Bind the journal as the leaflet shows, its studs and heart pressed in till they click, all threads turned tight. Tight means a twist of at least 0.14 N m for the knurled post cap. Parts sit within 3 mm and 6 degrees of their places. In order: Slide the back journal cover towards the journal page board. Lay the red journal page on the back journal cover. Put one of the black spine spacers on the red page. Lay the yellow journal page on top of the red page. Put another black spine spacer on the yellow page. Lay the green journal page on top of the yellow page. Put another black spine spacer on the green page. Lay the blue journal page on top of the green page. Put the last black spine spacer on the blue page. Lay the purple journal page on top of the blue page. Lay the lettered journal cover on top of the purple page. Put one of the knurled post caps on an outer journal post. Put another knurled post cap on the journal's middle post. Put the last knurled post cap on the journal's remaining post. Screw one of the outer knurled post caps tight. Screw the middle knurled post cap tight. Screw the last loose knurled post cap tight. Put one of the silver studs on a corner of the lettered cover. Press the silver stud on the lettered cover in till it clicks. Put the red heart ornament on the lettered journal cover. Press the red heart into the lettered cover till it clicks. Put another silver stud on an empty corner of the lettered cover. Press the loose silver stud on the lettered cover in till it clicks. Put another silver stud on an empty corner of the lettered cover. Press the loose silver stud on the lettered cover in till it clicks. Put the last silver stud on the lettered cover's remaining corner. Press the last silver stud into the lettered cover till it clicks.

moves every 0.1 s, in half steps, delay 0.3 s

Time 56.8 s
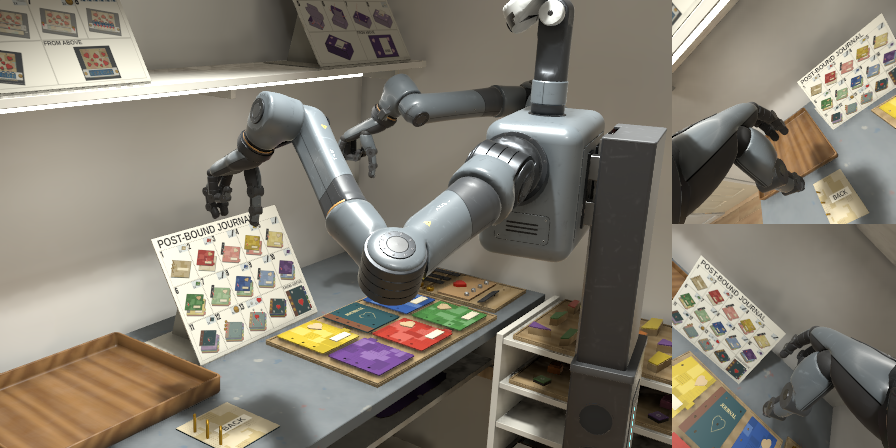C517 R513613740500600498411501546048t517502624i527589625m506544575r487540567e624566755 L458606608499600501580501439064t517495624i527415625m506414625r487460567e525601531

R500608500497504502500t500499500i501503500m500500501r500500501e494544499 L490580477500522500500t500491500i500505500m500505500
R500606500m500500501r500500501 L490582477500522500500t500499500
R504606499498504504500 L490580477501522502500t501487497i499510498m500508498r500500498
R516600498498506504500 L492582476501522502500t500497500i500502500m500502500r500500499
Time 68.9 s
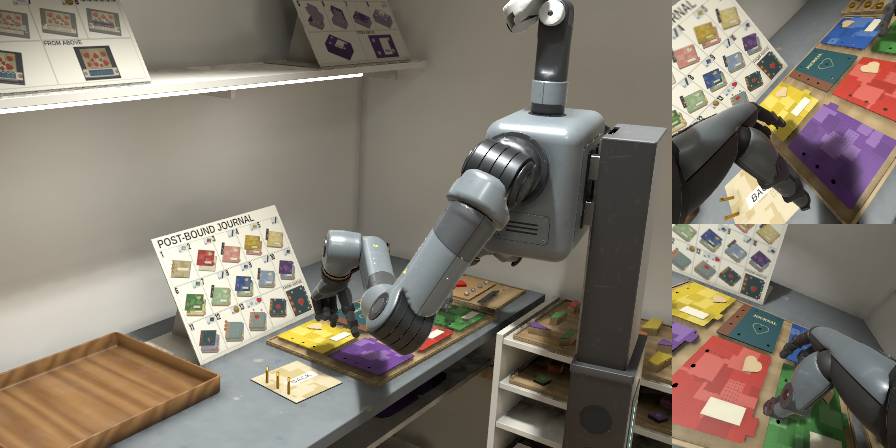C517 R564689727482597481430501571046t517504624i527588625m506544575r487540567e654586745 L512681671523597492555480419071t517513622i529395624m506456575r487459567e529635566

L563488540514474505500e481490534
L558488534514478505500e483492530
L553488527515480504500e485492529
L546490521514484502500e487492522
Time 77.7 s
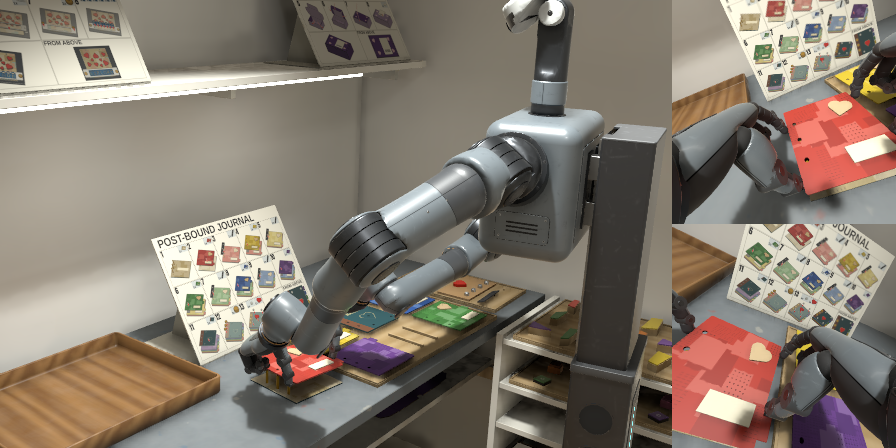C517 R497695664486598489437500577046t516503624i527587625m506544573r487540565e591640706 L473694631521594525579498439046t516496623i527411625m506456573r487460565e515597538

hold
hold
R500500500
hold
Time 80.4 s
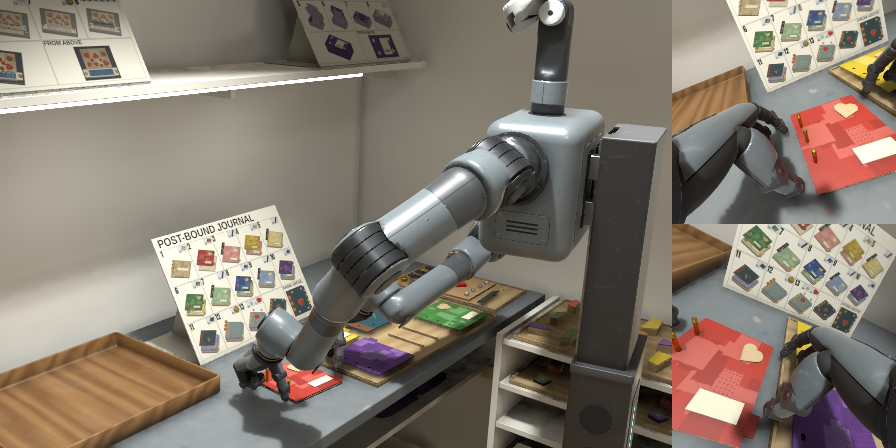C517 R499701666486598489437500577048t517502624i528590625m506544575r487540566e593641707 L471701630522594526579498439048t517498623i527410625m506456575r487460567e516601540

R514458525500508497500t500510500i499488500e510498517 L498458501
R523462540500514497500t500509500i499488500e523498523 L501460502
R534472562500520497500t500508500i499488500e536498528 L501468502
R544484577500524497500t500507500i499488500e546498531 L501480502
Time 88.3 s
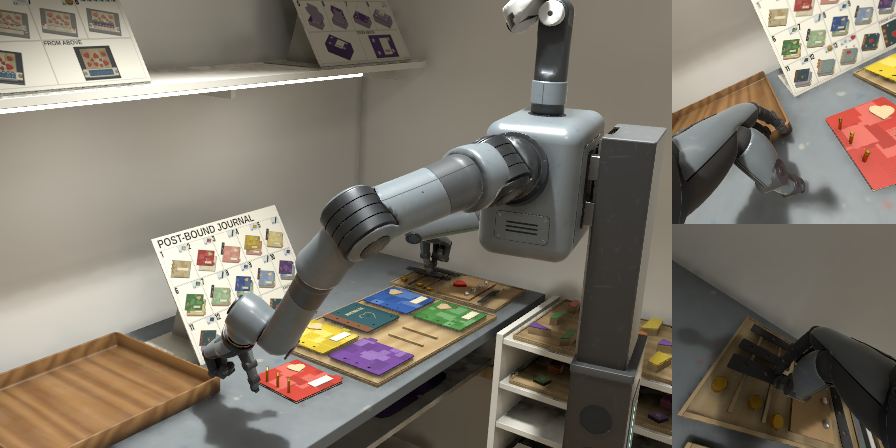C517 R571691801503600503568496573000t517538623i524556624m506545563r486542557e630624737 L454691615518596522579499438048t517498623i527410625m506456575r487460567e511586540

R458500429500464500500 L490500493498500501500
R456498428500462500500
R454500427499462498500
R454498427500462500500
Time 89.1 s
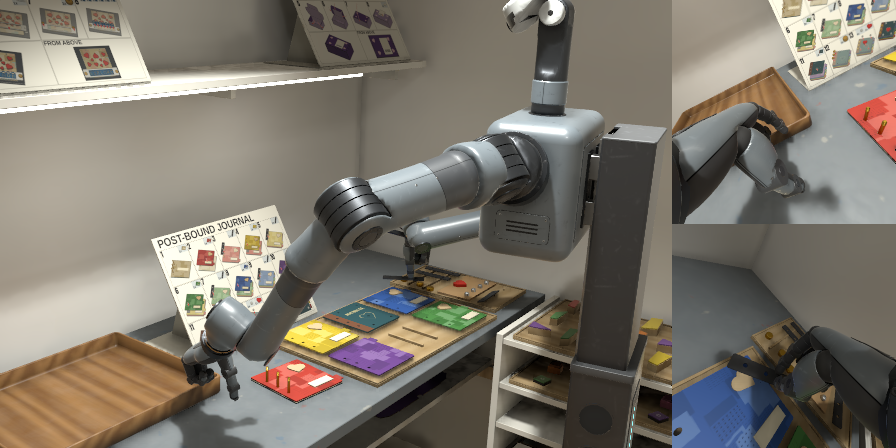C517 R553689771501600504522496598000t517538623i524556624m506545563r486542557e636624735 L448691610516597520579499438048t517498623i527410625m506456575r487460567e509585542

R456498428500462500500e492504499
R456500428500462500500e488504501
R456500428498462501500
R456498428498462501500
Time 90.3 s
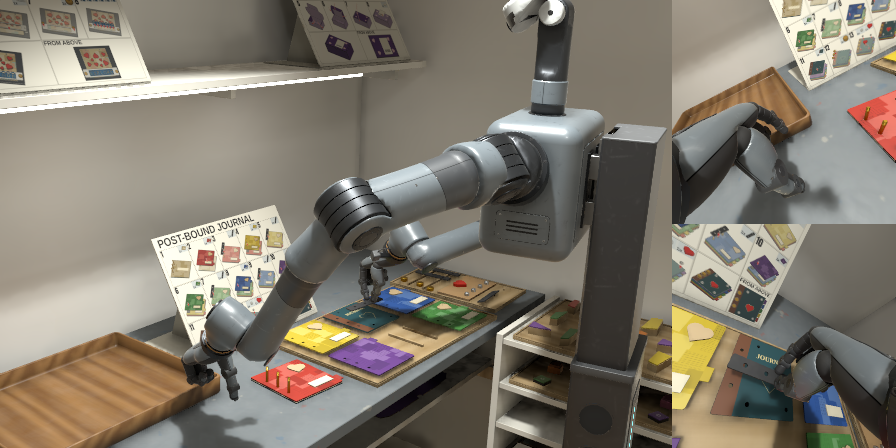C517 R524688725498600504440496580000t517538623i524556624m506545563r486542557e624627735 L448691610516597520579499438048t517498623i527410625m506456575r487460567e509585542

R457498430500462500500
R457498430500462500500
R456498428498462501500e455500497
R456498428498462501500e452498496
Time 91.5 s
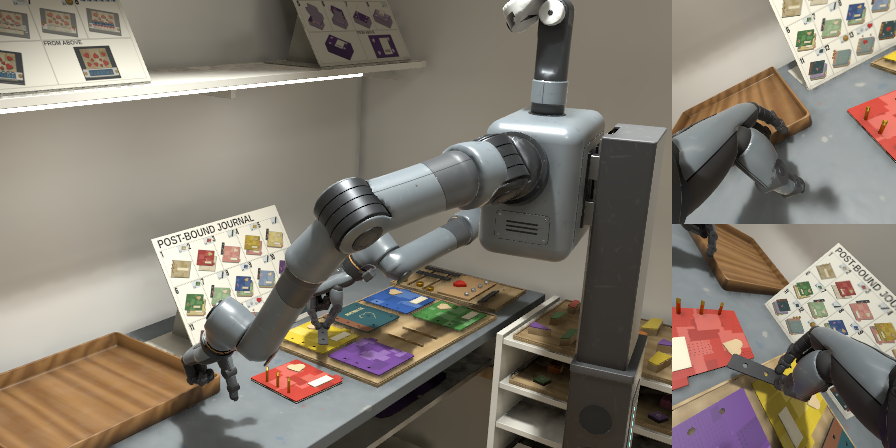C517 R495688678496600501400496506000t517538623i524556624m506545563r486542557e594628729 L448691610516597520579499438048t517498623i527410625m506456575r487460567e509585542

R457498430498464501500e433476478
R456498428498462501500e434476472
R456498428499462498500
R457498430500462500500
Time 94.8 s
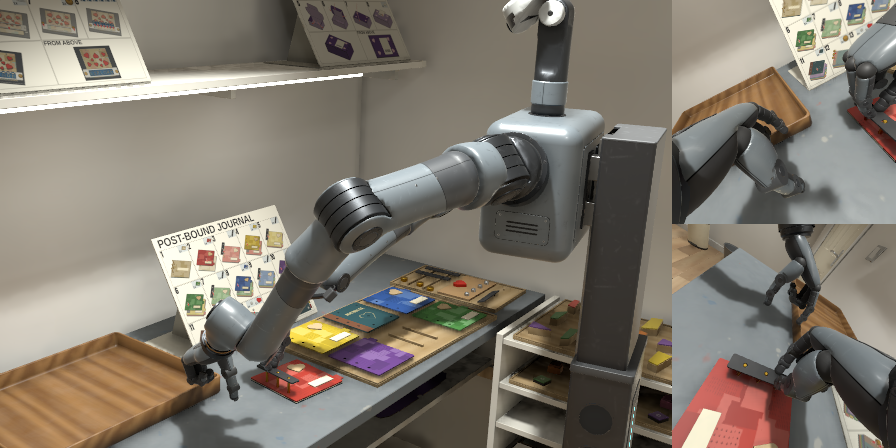C517 R471695642501600496418499442000t516538623i524556624m506545563r486542557e559616705 L448691610516597520579499438048t517498623i527410625m506456575r487460567e509585542

R500524500
R501518502
R503512500
R500506500t501506498i499494498m500499503r500500502
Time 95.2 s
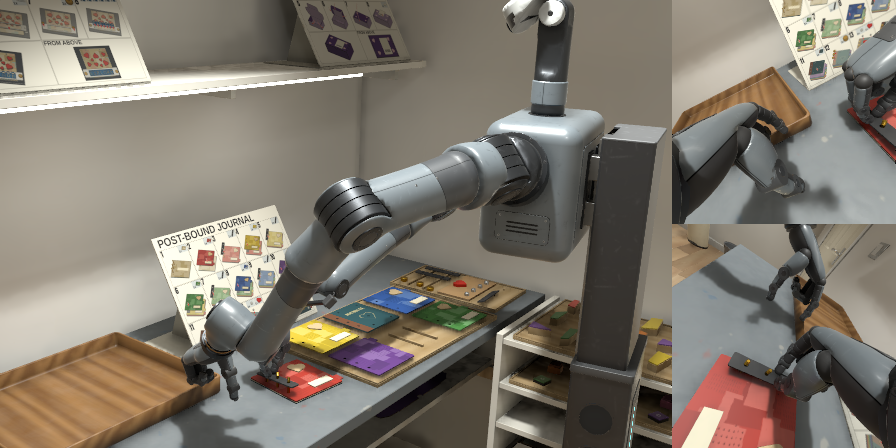C517 R471699642501600496418499442000t516538623i524556624m506545563r486542557e559617703 L448691610516597520579499438048t517498623i527410625m506456575r487460567e509585542

Rt501496500i500503500m500498507r500498506
Rt501490501i501509501m500501508r500498507
Rt500489501i501510501m500501507r500499506
Rm500500506r500500505
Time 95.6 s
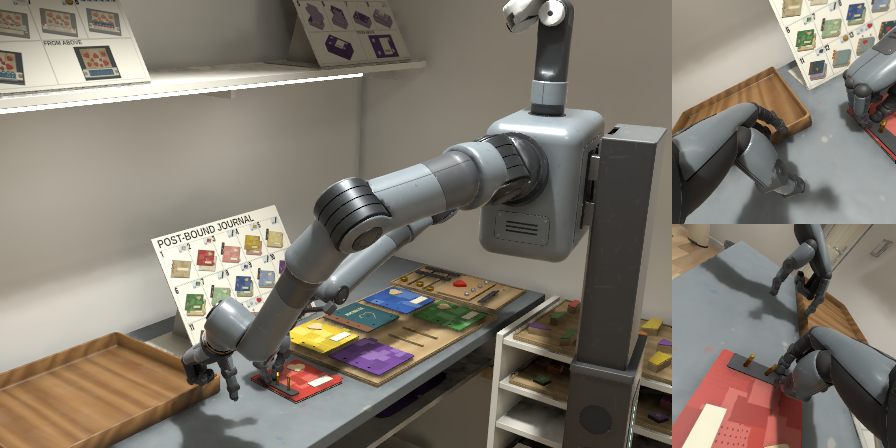C517 R471701642501600496418499442000t516538623i524556624m506544565r487542558e559618702 L448691610516597520579499438048t517498623i527410625m506456575r487460567e509585542

Rt500497500
hold
hold
hold
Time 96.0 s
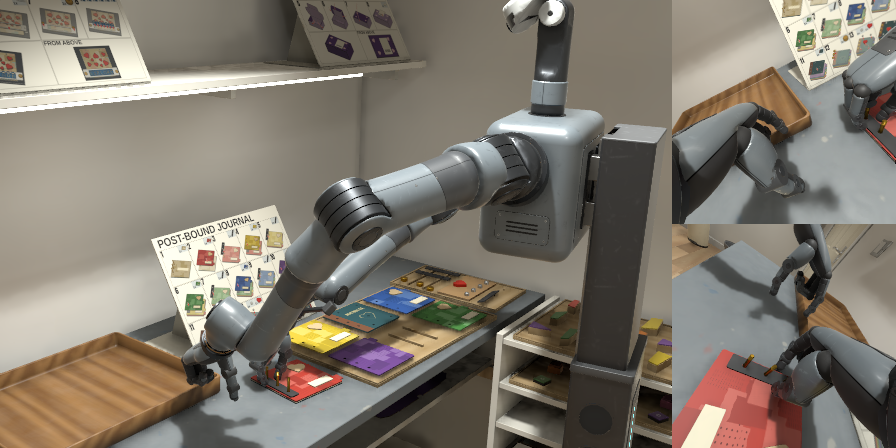C517 R471701642501600496418499442010t517528624i525565625m506544574r487541565e559618702 L448691610516597520579499438048t517498623i527410625m506456575r487460567e509585542

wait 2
R502492499 L504500505
R502484499t500498500i500501500 L507500512t500503500i500496500
R501472502t500492500i501507500 L512500526t500509500i501491500
R501460504t500487500i501512500e497480525 L518498537
R506454511500504500500t500483500i502516500 L521498547500498500500
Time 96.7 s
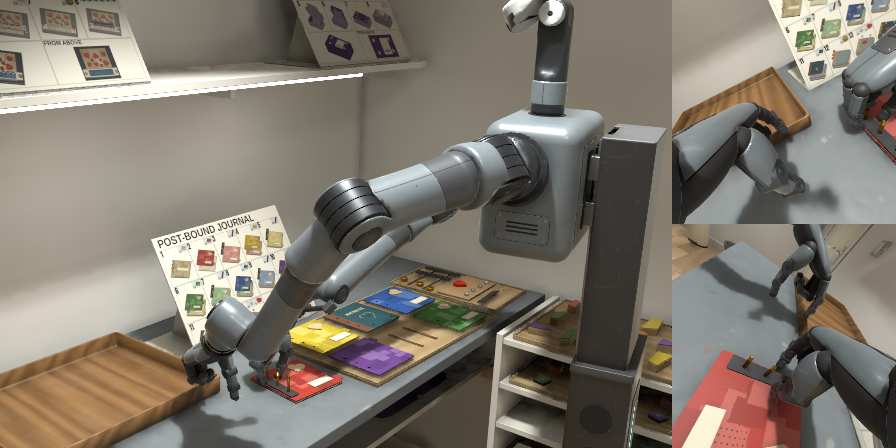C517 R471700641501600496418499442011t517527624i525566625m506544575r487541567e559618703 L449691611516597520579499438049t517498624i528409625m506456575r487460567e509585542

R510454520499510498500t500482500i502517500 L525498556
R519466536497518500500t500481500i502518500 L529498558500498500500
R526476551494526499500t500483500i502516500 L527496559
R533490563494532499500 L527498559500498500500e494516515
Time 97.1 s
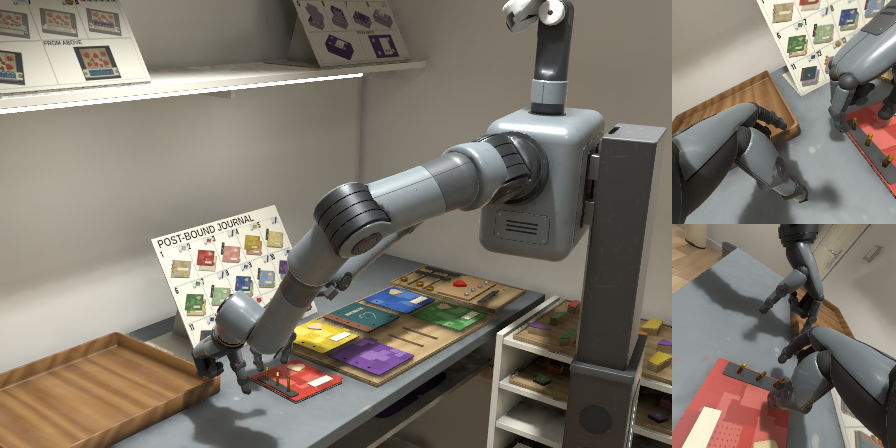C517 R472691644501600496416499445036t517510624i527583625m506544575r487541567e561615710 L453691621516597520579499439062t517507623i528401625m506456575r487460567e509588543

R536500571494536499500 L527498559e492516519
R538504574492538499500 L527498559500498500500e491518522
R538504574492538499500 L527498559500496500500e493518520
R538504574493538500500 L529498561
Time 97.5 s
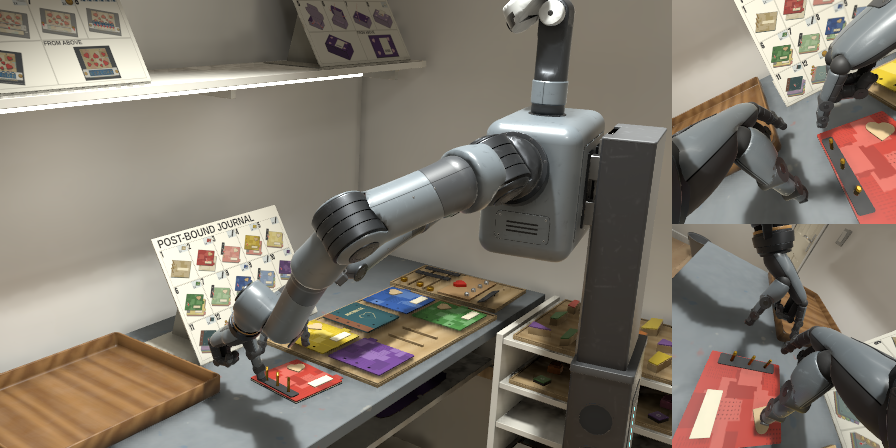C517 R477687654500600492407497462061t517494624i528599625m506544575r487541567e569618719 L459691632516597520580499440062t517507623i528401625m506456575r487460567e509591545

R538504574494538499500 L527498559500498500500
R538502574494538499500e567514525 L527498559
R538502574494538499500e564510522 L529498558500498500500
R538504574492538499500e565510516 L527498559
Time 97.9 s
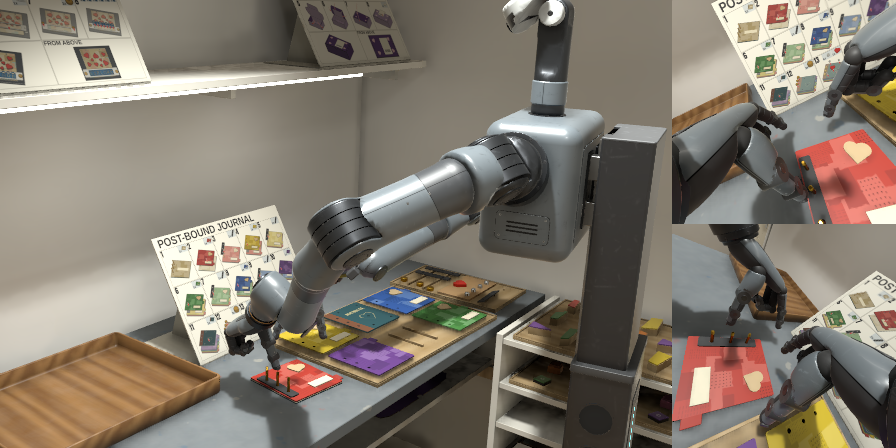C517 R486688672497599487400496494061t517493624i528599625m506544575r487541567e588626728 L465690647516597520581499442062t517507623i528401625m506456575r487460567e506596551

R538504574492538499500e564510512 L527498559500498500500
R538502574494538499500e559508508 L526498558
R537502572494538499500e556506508 L527498559501498502500
R537504572494538499500e554504505 L527498559
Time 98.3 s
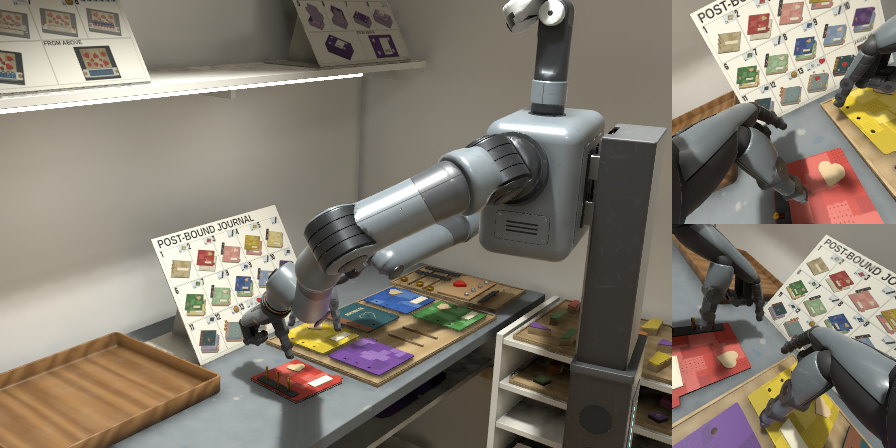C517 R495688688492598482403497523061t517493624i528599625m506544575r487541567e602628732 L471690659516597521582499443062t517507623i528401625m506456575r487460567e505600558

R537504572493538500500e552502503 L529498558500498500500
R536504571493538500500e547500502 L525498556500498500500
R535506566494536499500 L525502553500498500500
R528512554496528498500 L520506543500498500500
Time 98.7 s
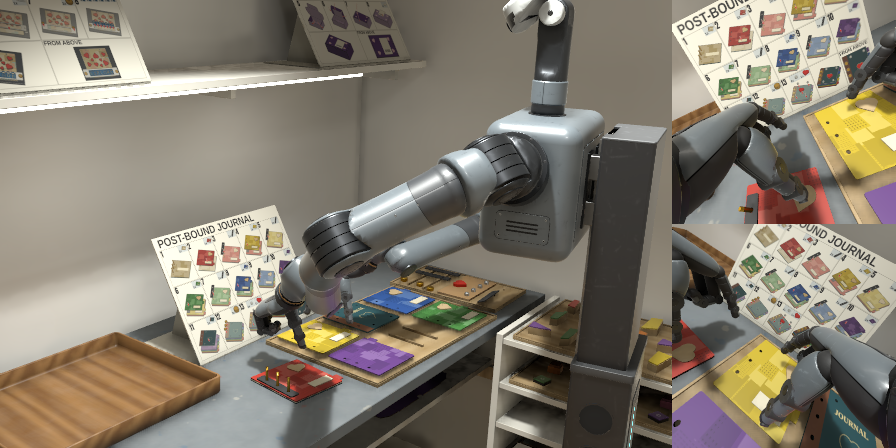C517 R503689704487597481413498550061t517493624i528599625m506544575r487541567e614629733 L477689672515597521583499444062t517507623i528401625m506456575r487460567e504604566

R520518540497520500500 L514508532500498500500
R514522525497514500500 L509512518
R507524512 L504512509
R501518504500502500500 L501510502
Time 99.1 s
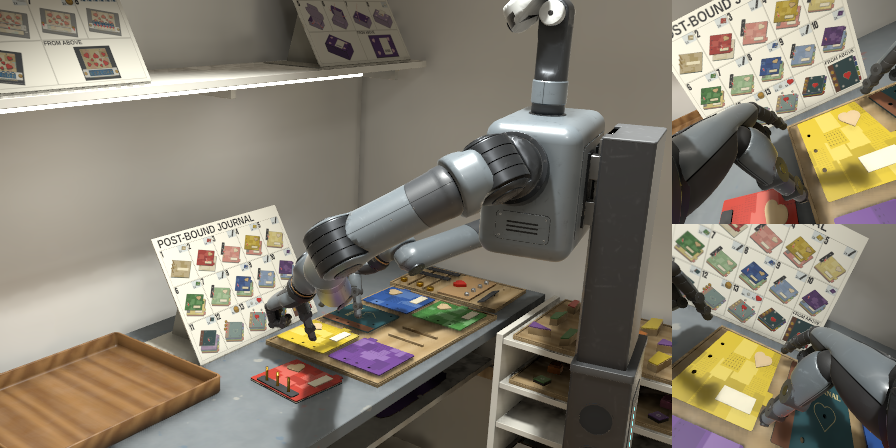C517 R509691716483597480426501567061t517493624i528599625m506544575r487541567e621629733 L482690682515597521584499445062t517507623i528401625m506456575r487460567e504608574

R500512500 L500506500
R502508499
hold
R500500500
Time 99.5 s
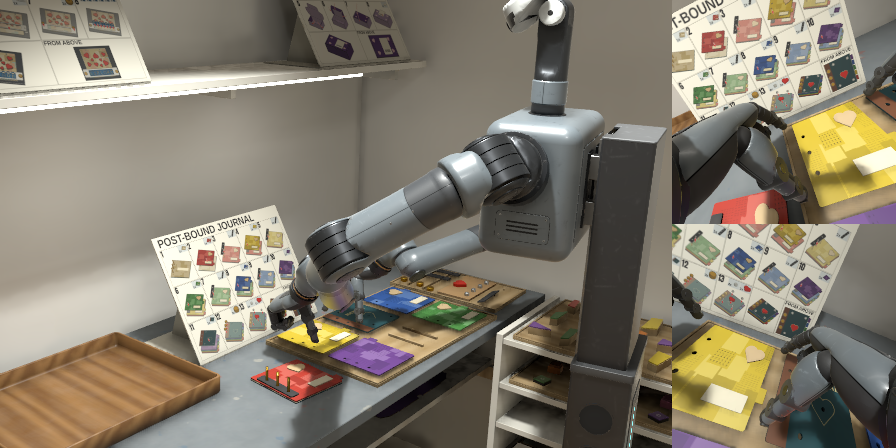C517 R509695718483596480428502570061t517493624i528599625m506544575r487541567e622630731 L482692683515597521584499446062t517507623i528401625m506456575r487460567e505610575

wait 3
R502498493 L500506500
R506496488 L501514502
R510498483503502500500 L502522503e503508510
R510502480 L502528503
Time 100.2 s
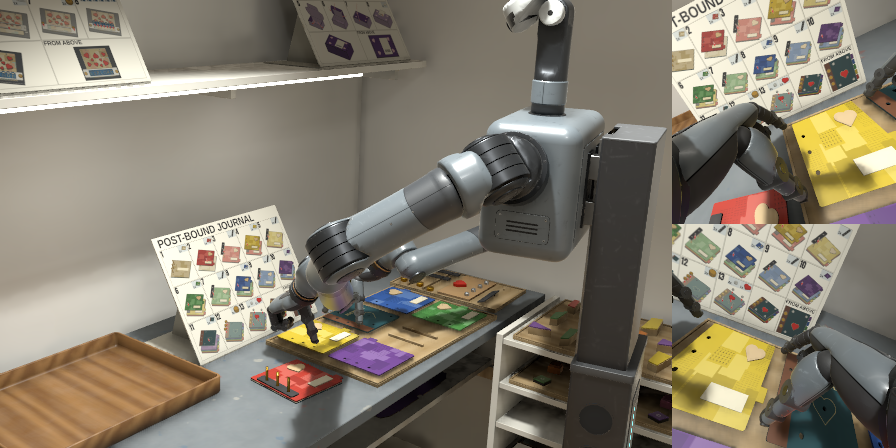C517 R510696718483596480428502570061t517493624i528599625m506544575r487541567e622631731 L482692683515597521584499446062t517507623i528401625m506456575r487460567e505610575

R507508482 L501530502
R503516490 L503526500
R499516496 L500516500
R498510497 L501510502
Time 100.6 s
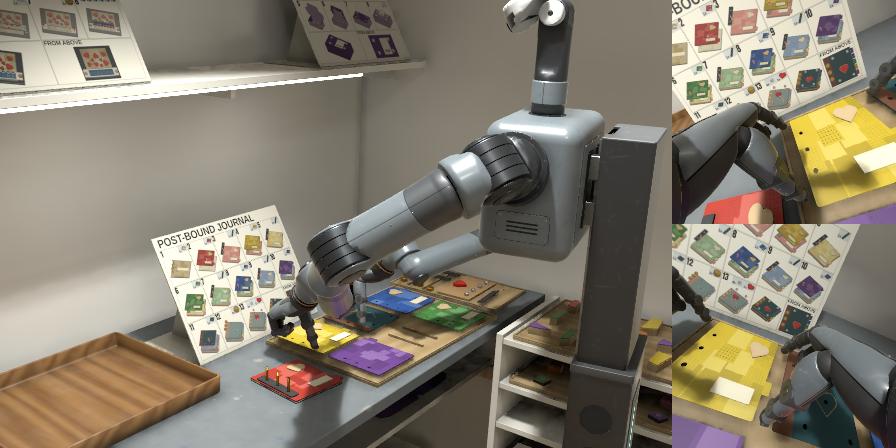C517 R511696714482597481429500570061t517493624i528599625m506544575r487541567e624632729 L483698684515597521584499445062t517507623i528401625m506456575r487460567e506613578

R496504495 L504504505
R495502494 L505502506
R495500494 L505500506
R496500495 L504500505
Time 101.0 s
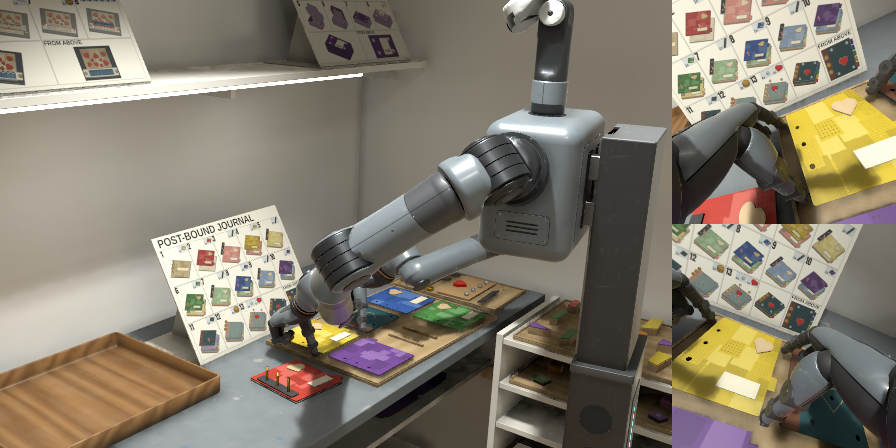C517 R511699713482597481429501570061t517493624i528599625m506544575r487541567e623633728 L483701684515597521584499445062t517507623i528401625m506456575r487460567e507615579

hold
hold
hold
R500496500 L500496500
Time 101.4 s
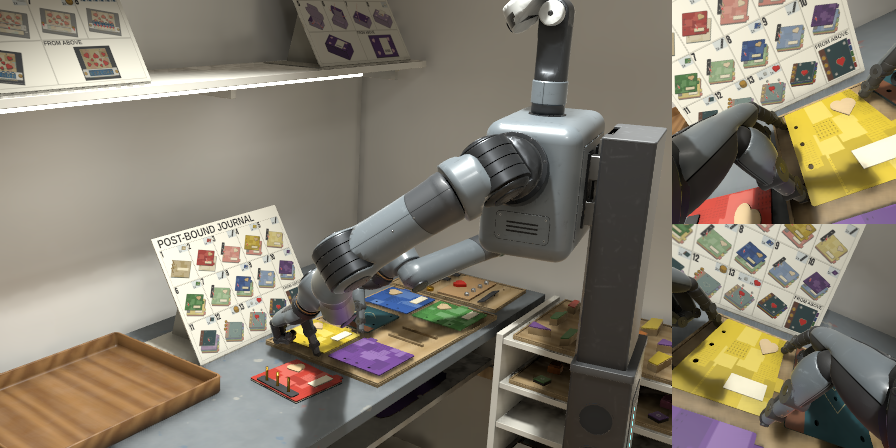C517 R510699712482597481429501570061t517493624i528599625m506544575r487541567e622634727 L484701685515597521584499446062t517507623i528401625m506456575r487460567e508615579

R500490500e499492508 L500492500
R502478499 L500478500
R499466496 L500466497
R498458484 L498458484500502500500
R496458465500502500500 L495458466e482462463
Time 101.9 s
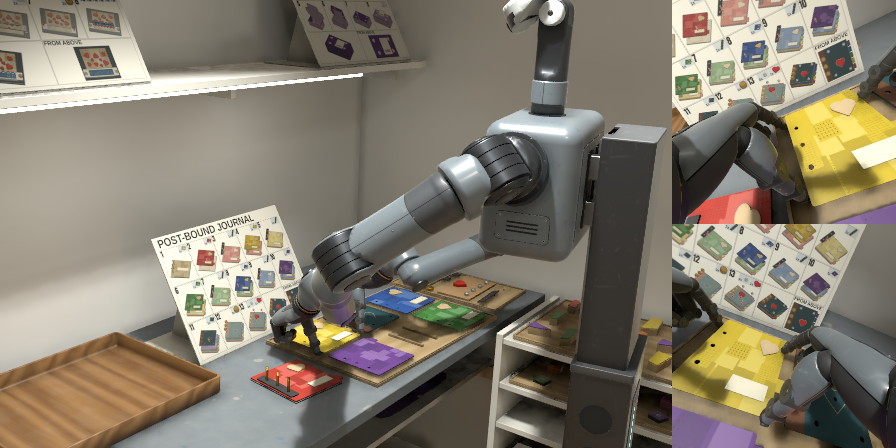C517 R510697712482597481429501570061t517493624i528599625m506544575r487541567e622633729 L484700685515597521584499446062t517507623i528401625m506456575r487460567e507614579

R493466440 L489464443500502500500
R490474420500504500500e471522472 L488474424499504498500
R488484404500504500500e463528461 L486486408499506498500
R486494395500504500500e457532450 L482492400
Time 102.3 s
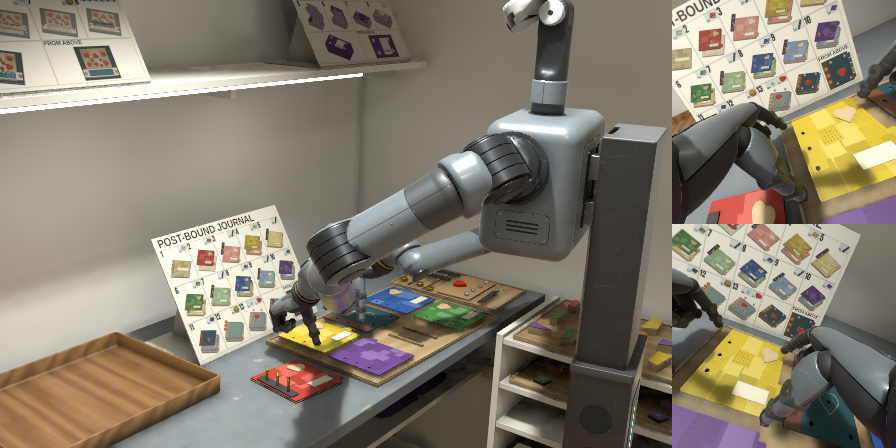C517 R510689707482597481429501571061t517493624i528599625m506544575r487541567e621634728 L483691680514597521583500445062t517507623i528401625m506456575r487460567e504607571

R485496394500504500500e454532442 L481494396500504500500
R487496397500504500500e454528439 L484494399500506500500
R489500406500504500500e459522443 L486500408
R491504422500504500500e465516451 L489506426499504498500
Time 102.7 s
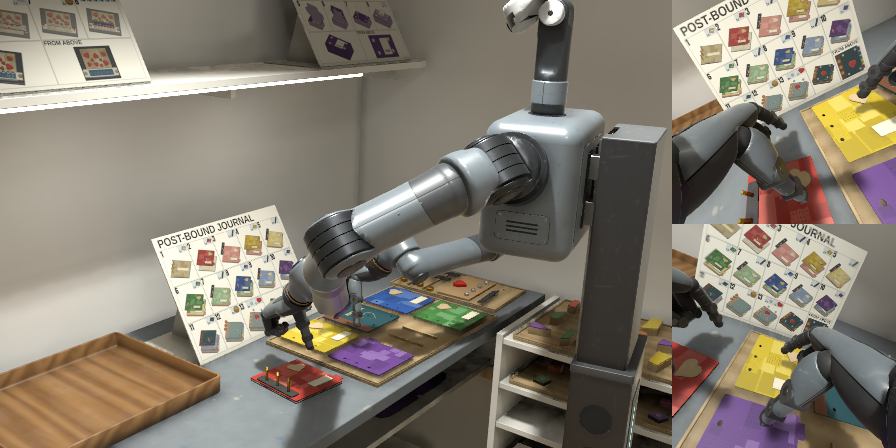C517 R507686688481597482431501573061t517493624i528599625m506544575r487541567e614639721 L480688663515597520582499443062t517507623i528401625m506456575r487460567e505601558

R495510444e477510463 L491508449
R497514467499502498500e487506477 L496512468
R499512486 L499512486500500500500
R500510497 L500512497
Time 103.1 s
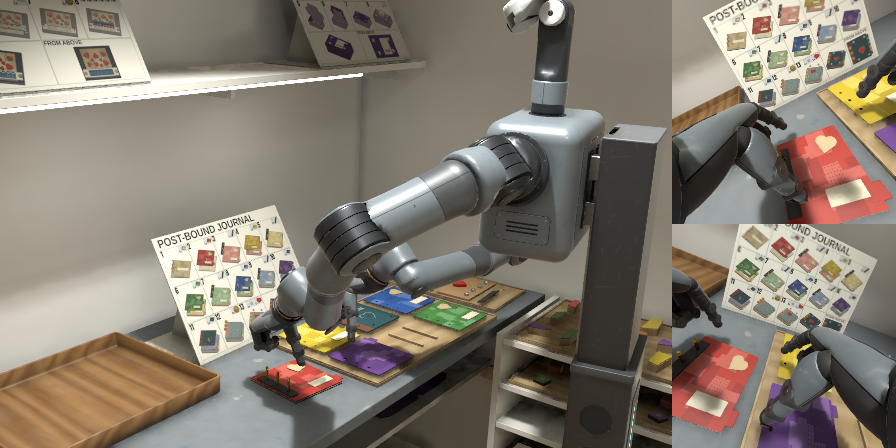C517 R504686666481597483434500575061t517493624i528599625m506544575r487541567e605644707 L476688642516597520580499440062t517507623i528401625m506456575r487460567e511594543

hold
L500502500
hold
hold
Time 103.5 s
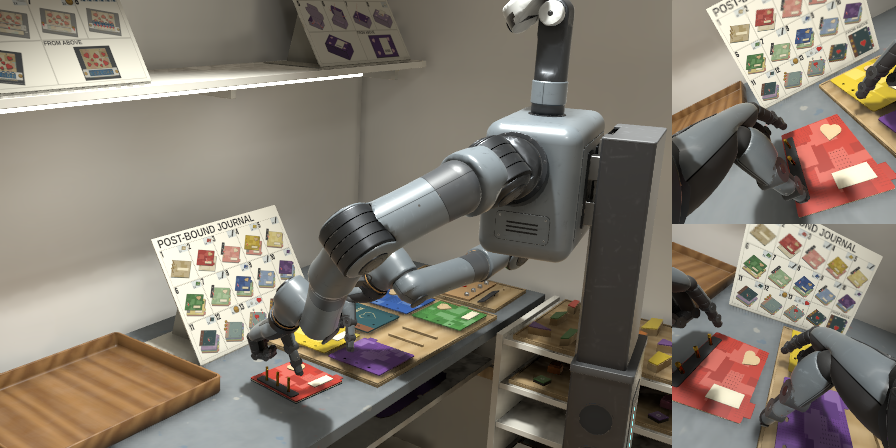C517 R504689663481597483434501575061t517493624i528599625m506544575r487541567e604644705 L476691639516597520580499439062t517507623i528401625m506456575r487460567e511595542

hold
R501500512 L502500509
R503500523500498500500 L503498520
R507500545 L505498539500498500500
R508500567500498500500 L508498557
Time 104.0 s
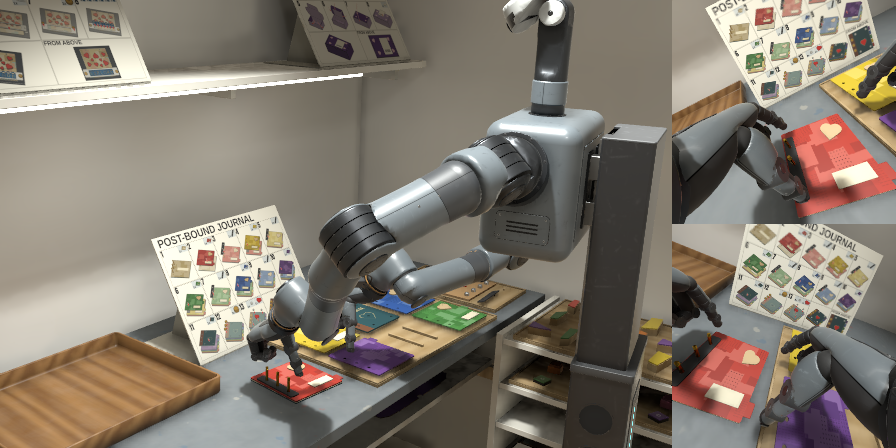C517 R504689664481597483434501575061t517493624i528599625m506544575r487541567e604644706 L476691639516597520580499439062t517507623i528401625m506456575r487460567e511595543

R510502590500496500500e534480555 L511498574500496500500
R511500604e538472564 L514496585500496500500
R512500609500496500500e540468563 L513496590500496500500
R512500609500496500500e541466557 L514496592500496500500
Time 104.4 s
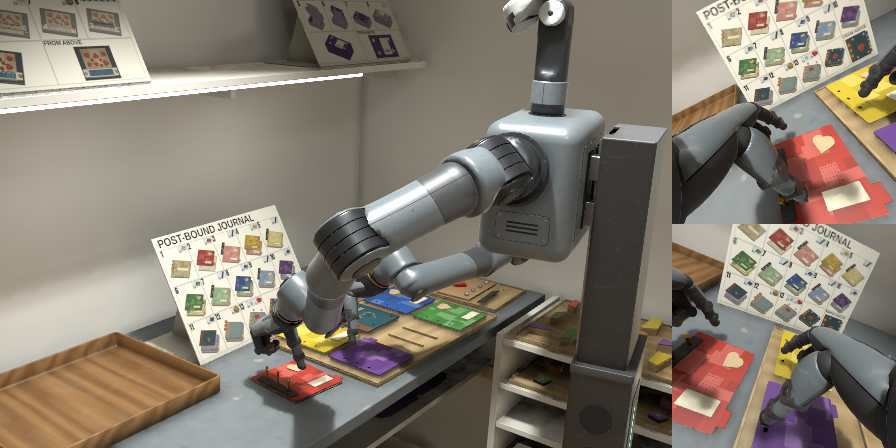C517 R506689678482597482433501574061t517493624i528599625m506544575r487541567e610642714 L478690651516597520581499441062t517507623i528401625m506456575r487460567e508599550

R513500606500496500500e539466551 L513496590500496500500
R512502602501496502500e535464546 L512498586501496502500
R511508587e525470536 L512504572501496502500
R508516567500498500500 L509508556
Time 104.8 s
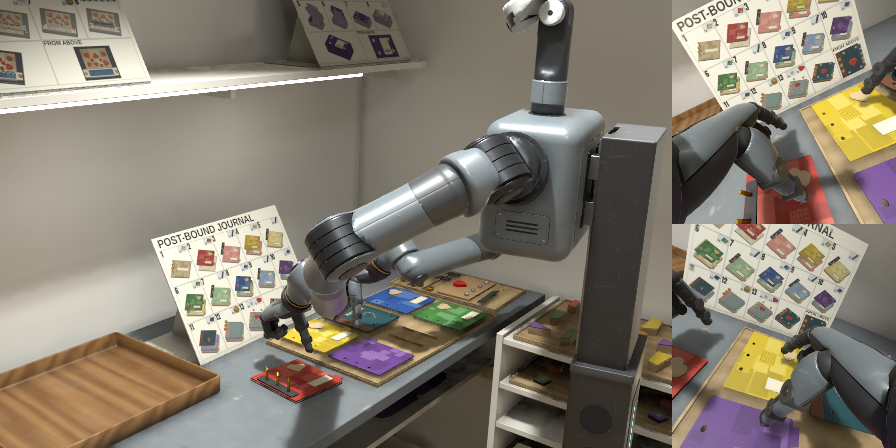C517 R509689701482597481431501572061t517493624i528599625m506544575r487541567e618635726 L481690670516597521582498443062t517507623i528401625m506456575r487460567e504605564

R505522544 L507512535500498500500
R503524523 L502514519
R500520507 L500514507
R500514500 L501510502
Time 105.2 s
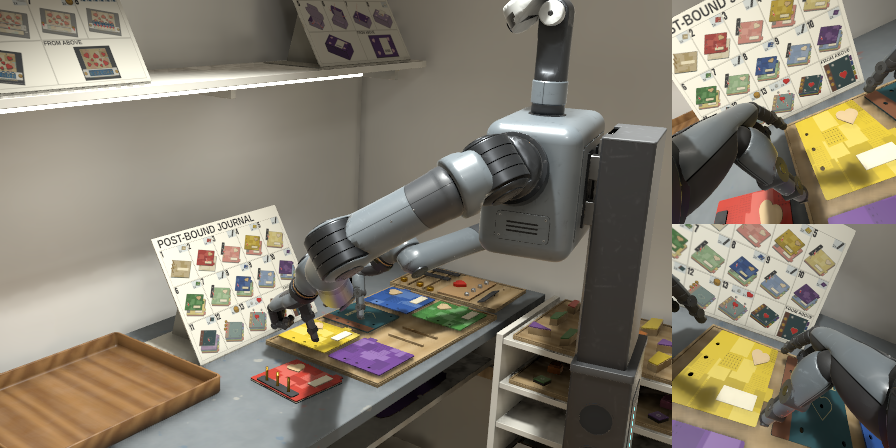C517 R510691716482597481429501571061t517493624i528599625m506544575r487541567e622630732 L483691682515597521583499445062t517507623i528401625m506456575r487460567e504609573

R500508500
hold
hold
hold
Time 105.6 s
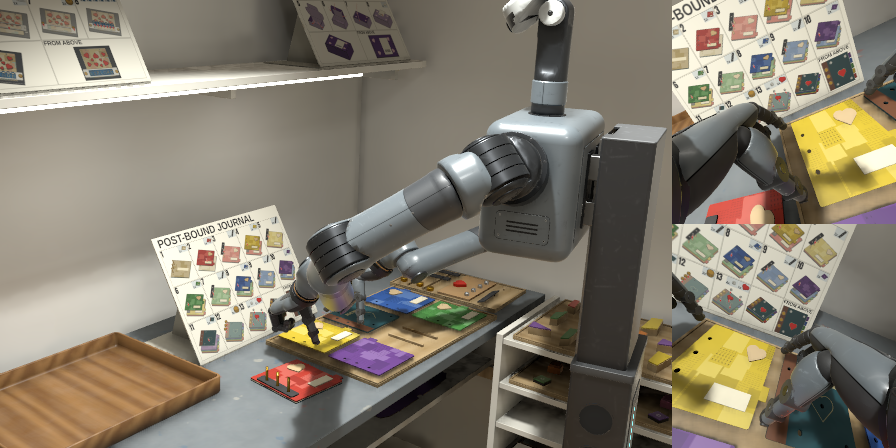C517 R510695718482597481429501571061t517493624i528599625m506544575r487541567e623631731 L483693684515597521584499445062t517507623i528401625m506456575r487460567e505611577

hold
R499504498500498500500 L500506500e498498504
R498512497 L501512502
R496520498500498500500 L502520503
R496526498500498500500 L503528500498498501500
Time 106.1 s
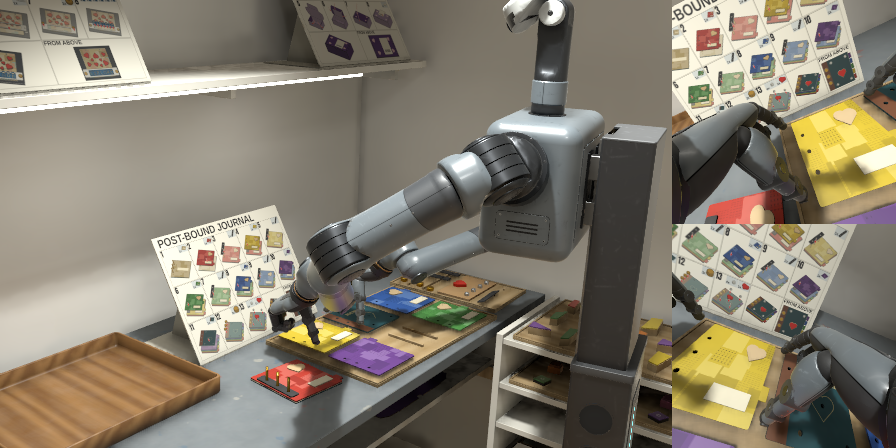C517 R510696718482597481429501570061t517493624i528599625m506544575r487541567e622631731 L483694684515597521584499445062t517507623i528401625m506456575r487460567e505611577

R496526498 L503526500
R499522498 L500520500
R499514498 L501514502
R499508496 L504508502
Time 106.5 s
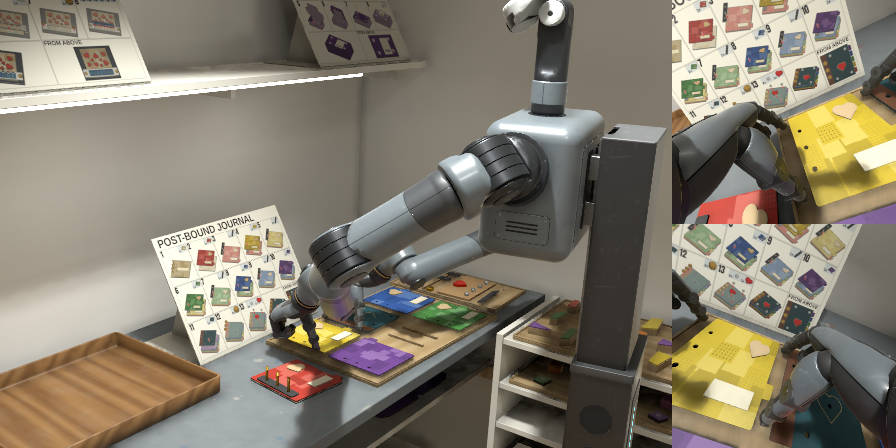C517 R510700717483597481428501570061t517493624i528599625m506544575r487541567e622632730 L483698684514597521584499446062t517507623i528401625m506456575r487460567e506613578

R496504495 L504502505
R495502494 L505500506
R495502494 L505500506
R495502494
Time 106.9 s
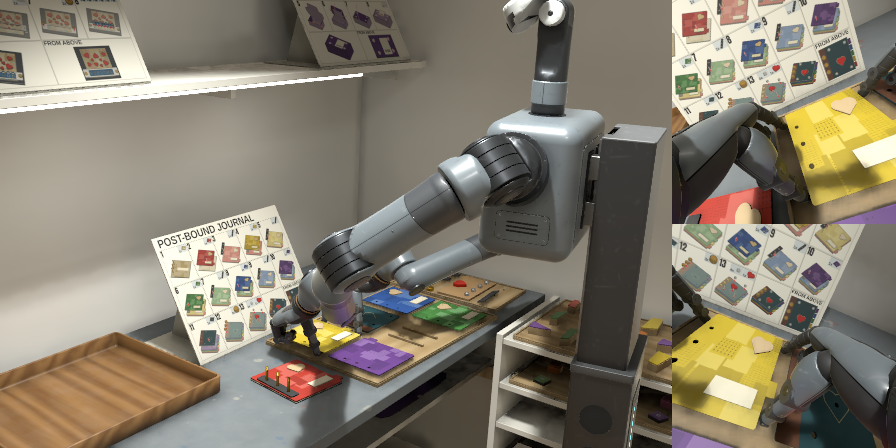C517 R509703717483597481428501569061t517493624i528599625m506544575r487541567e620633728 L484701685514597521584499446062t517507623i528401625m506456575r487460567e508616580

L504500505
Ri500501499 Lt502500500
Rt502501500
Li500500499
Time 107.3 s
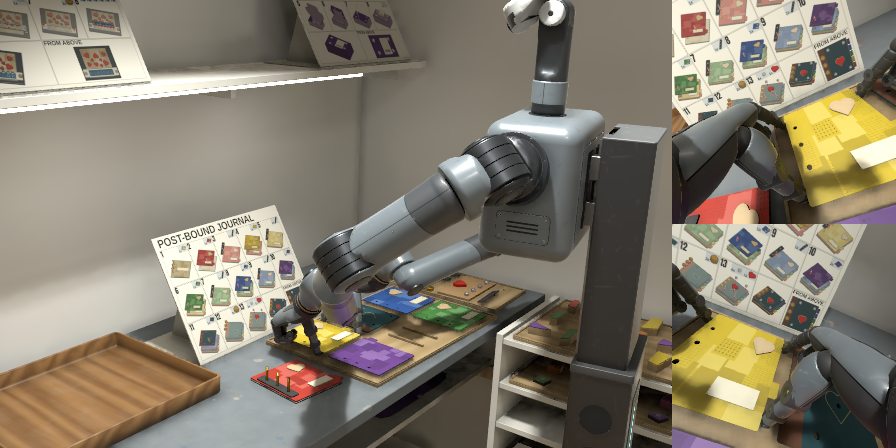C517 R509703716483597481428501570062t515493623i528599625m506544575r487541567e620633728 L484701685514597521584499446062t516507623i528401625m506456575r487460567e508616580

Rt503501500 Lt502499501
R498498494 L504498505t503499501
R498494494t503502501 L504492505i500499500
R496482495t503502501 L504480505
R498468494i500499501e500488513 L504468502
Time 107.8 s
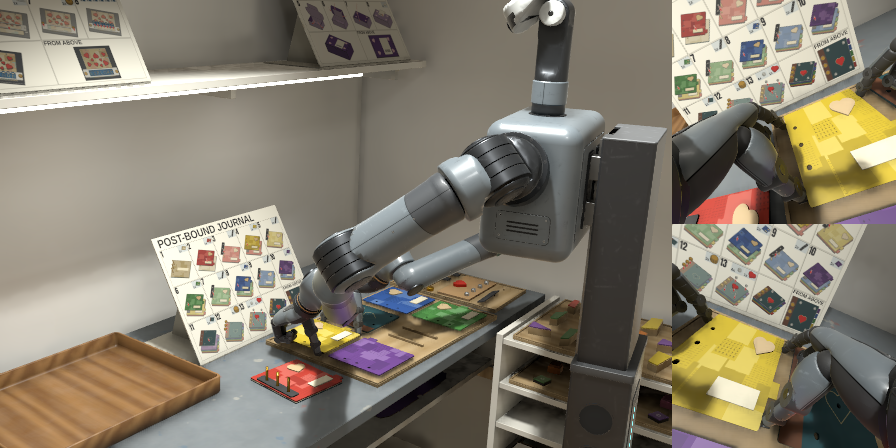C517 R509703716483597481428501570062t515492623i528599625m506544575r487541567e620633728 L484701686514597521584499446062t516507623i528401625m506456575r487460567e508616580

R498458484t504500501 L504458492502502499500
R494454469 L500454480t504500500e483466470
R490460450500502500500 L495460461502502499500e485462456
R487468430t502499500 L494470442502504499500
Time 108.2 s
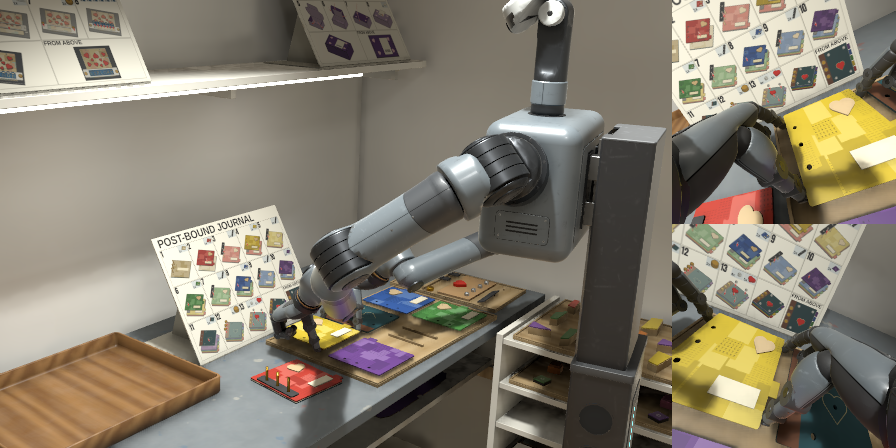C517 R509700716483597481428501570061t516494624i529600624m506544575r487541567e620632730 L484697685514597520584499446062t516506624i528400625m506456575r487460567e507614579

R485478411498502501500t501499500m500500499r500500499 L489482423502504499500
R485488401498504501500t500499500 L489490413502506499500
R484494396498504501500m500500498e461530452 L488492408500506500500i500501501
R483494395498504501500t501499500r500500499e457526450 L488494408500506500500
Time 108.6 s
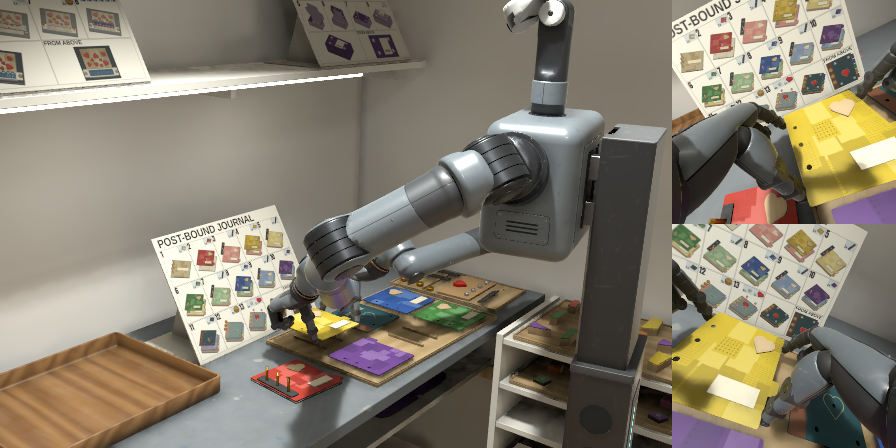C517 R507691705483597482429501571061t516494624i528600625m506544575r487541567e617635726 L482689675514597521583500444062t516507624i528400625m506456575r487460567e504605565

R484494399500504500500e457524447 L486496412
R485496404500504500500e461522445 L488498414500504497500
R487500417e468516451 L491500429500504497500
R490504434498502501500e475510461 L496506445502504499500
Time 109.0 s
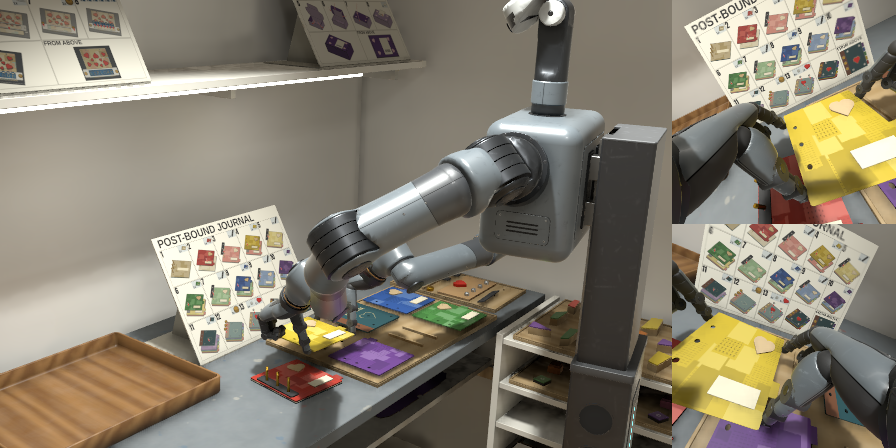C517 R504690684482597482432501573062t515493624i528599625m506544573r487541565e609641715 L478688654515597520581500442062t517507624i528401625m506456575r487460567e508598550

R495508456 L500510467
R497510477 L504512485i500500499
R497510490 L504510499499502498500
R498506494 L505508504
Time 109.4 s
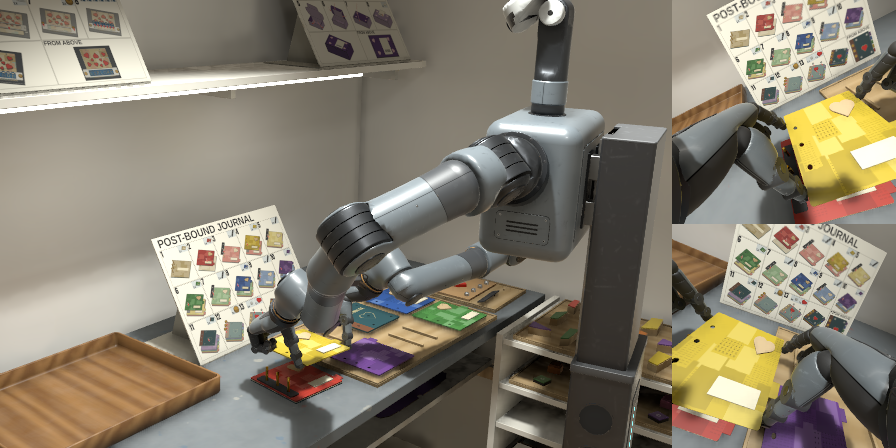C517 R502691670482597483434501575061t515493624i528599625m506544573r487541565e604643708 L476688641515597520580500440062t517507624i528401626m506456575r487460567e511594543

R498502497
L505502504
hold
hold
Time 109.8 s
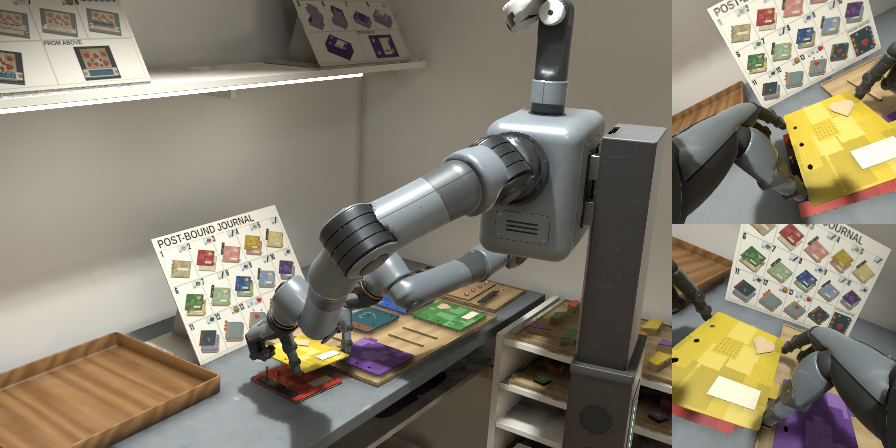C517 R502693667482597483434501575062t515493624i528599625m506544573r487541565e604644706 L475691638516597519580499439062t517507624i528401625m506456575r487460567e512595542

hold
R495496494 L503500500
R493498488500500500500 L500502497502502499500
R490498480502502499500 L496506491503502498500t502500500i500500501
R487500477503502498500 L492508486505504496500
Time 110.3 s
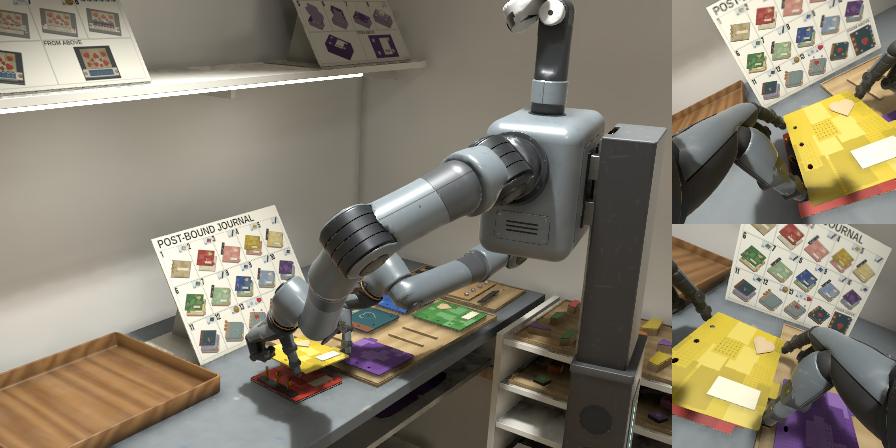C517 R502693667482597483434501575061t515493624i528599625m506544573r487541565e604644706 L475691638516597519580499439062t517507624i528401625m506456575r487460567e512595542

R485500474503502498500 L489510486505504496500
R486502475503502498500 L490510487505504496500i500501500
R490504483 L494510492
R494506489500500500500 L500510497
